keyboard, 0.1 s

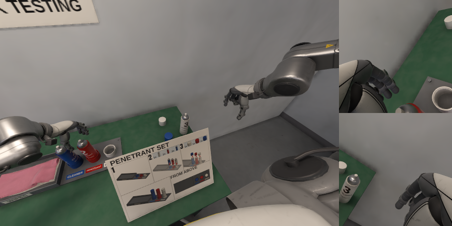R 271 363 394, 0 100 0, -26 0 97, 48, tips 11 7 134, 16 95 136, 7 47 80, -11 43 71. L -430 501 331, 0 100 0, -15 0 -99, 72, tips 11 -7 134, 25 -95 136, 7 -95 136, -11 -96 132. Base. Head -22 44. Camera 684, 0 70 72, 100 0 0

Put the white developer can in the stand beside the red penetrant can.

R> x1 L> d15 r10 w5 e2 x1
